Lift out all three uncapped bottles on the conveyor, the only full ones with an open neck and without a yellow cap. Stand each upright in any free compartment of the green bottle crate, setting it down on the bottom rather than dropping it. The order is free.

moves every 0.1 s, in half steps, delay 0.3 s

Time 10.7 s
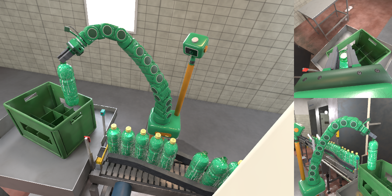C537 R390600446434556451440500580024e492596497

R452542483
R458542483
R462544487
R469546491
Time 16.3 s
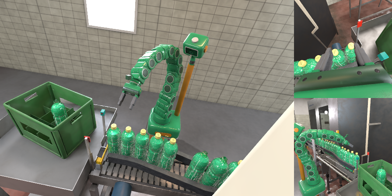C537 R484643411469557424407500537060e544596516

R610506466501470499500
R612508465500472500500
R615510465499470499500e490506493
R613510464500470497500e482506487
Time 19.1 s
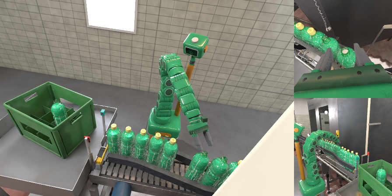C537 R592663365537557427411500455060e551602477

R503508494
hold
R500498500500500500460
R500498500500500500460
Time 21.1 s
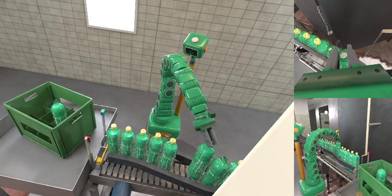C537 R594646361537559428411501454025e556597474

R436402490496504499500
R424414488497510500500
R414422487496516501500
R410428488497522500500
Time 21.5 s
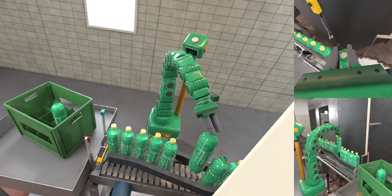C537 R589626360537559428411501454025e555591475

R407434491497526500500
R404436497497526500500
R400440501497524500500
R398442508497522500500
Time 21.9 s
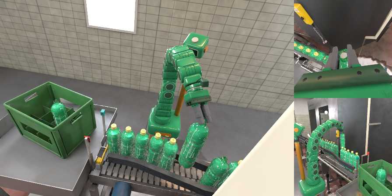C537 R568607357527558423406501467024e552588474

R398450514499520501500
R397452521499520501500
R397460527500520500500
R397458535497520500500
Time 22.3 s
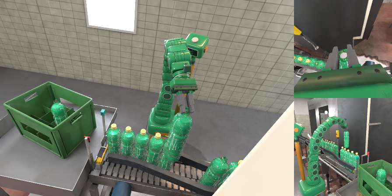C537 R545595357513558419401500484024e548585472

R398468542497520500500
R399470546497522500500
R401474551499522501500
R399478555500522500500
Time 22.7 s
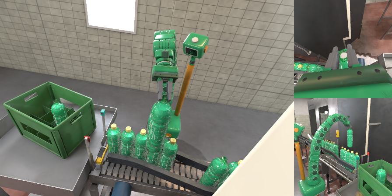C537 R523588364501558418400500499024e541584473

R401482559500522500500
R404488562500522500500
R406490565500522500500
R408492566499522501500
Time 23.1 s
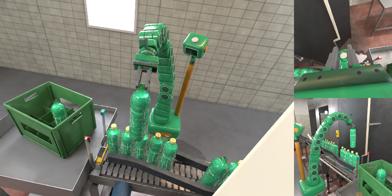C537 R500583375488558419401500515024e534584478

R409492568499522501500
R408494569500522500500
R409498570500522500500
R411498572499522501500
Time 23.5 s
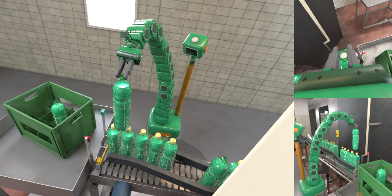C537 R481583387476558422404500529024e529583484

R412498573499522501500
R412502573500522500500
R412504573500522500500
R415504573499522501500
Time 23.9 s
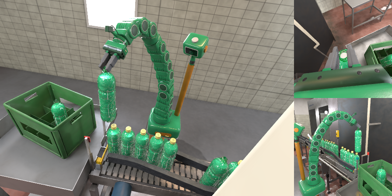C537 R461583402463557427411500545024e524584491

R414504575497522500500
R415504576499520499500
R415504573500520500500
R416506572501520501500
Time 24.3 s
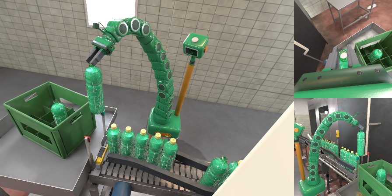C537 R439585419450557435420500561024e518585496

R421508565500518500500
R426506559500516500500
R438500551499512501500
R446498542499510501500
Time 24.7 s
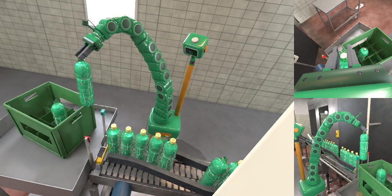C537 R420587435441558443430500572024e510587498

R457502531499508501500
R467498524499506501500
R480496517500504500500
R489498508500504500500
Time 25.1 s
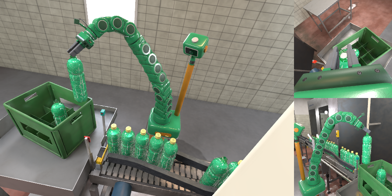C537 R406589446437558449437500578024e500591497

R494494503
hold
hold
R499504496
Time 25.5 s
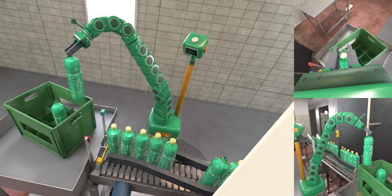C537 R401589450435558451440500580024e496593496

R496518490499498501500
R496532482
R493542470500496500500
R490550462500494500500
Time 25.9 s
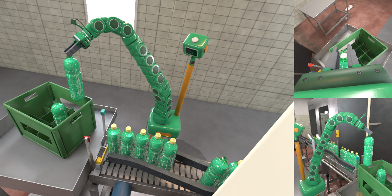C537 R401591449434557451440500580024e496593496

R486552458499494501500
R485556453499494499500
R485554456499494499500
R485556456500494500500
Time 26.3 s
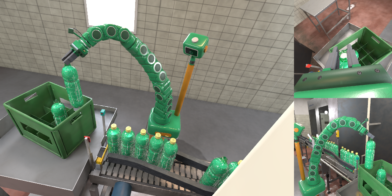C537 R398602442436557449437499578024e497594499

R487554462499494501500
R489556469500496500500
R493554476
R497550489500498500500
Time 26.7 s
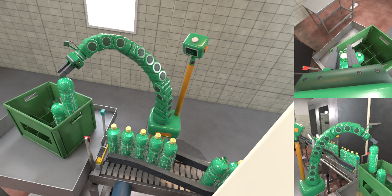C537 R394615432438557446434500575024e493598497

R501552496
R501550501
R503548503
R503548503
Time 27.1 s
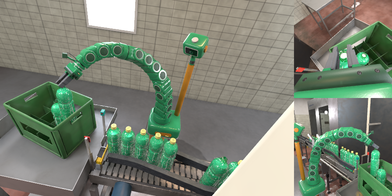C537 R392628427439557445433500574024e491602497

R504552504
R503570503
R501580501
R501584501e492518497
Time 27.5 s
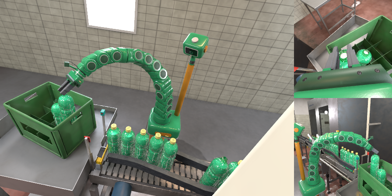C537 R392641427439557445433500574024e490605500

R503570503e496512490
R501550504e497508489
R504532504e499504490
R503518503e499502493
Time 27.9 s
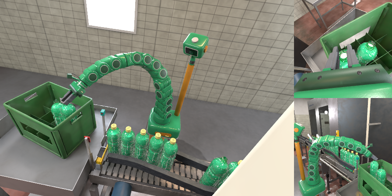C537 R392659426439557445433500574024e489610502

R501510504e499502496
R503506503e499500496
hold
hold
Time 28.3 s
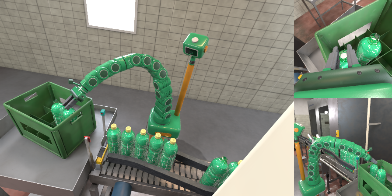C537 R392666427439556445433500574024e489612500

R500510497503500497536
hold
hold
hold
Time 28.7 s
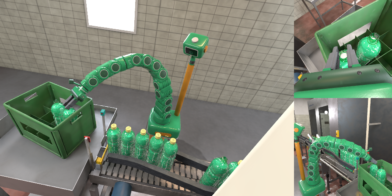C537 R393666427439556445433500574024e489611500

hold
hold
R500498500
R501486501
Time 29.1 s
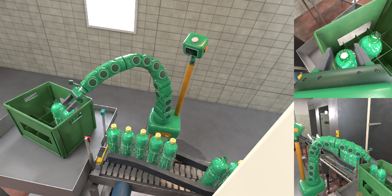C537 R393667427439557445433500574060e488612499

R507470501
R523444500
R541426496499498501500
R565430489500496500500e564458499
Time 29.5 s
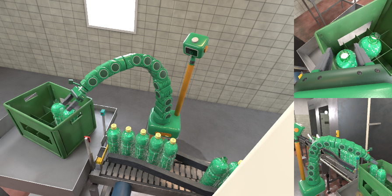C537 R393665427439558445433500574060e489611499

R585444480501492499500e572462499
R595454476500486500500e569468510
R600464473499484499500e565476520
R605476472499484499500
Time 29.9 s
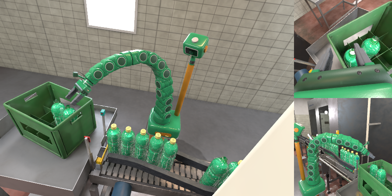C537 R404651425440558444431499573060e499604499

R608482472500484500500
R608490472501482499500
R609490471501482499500
R610494472500482497500
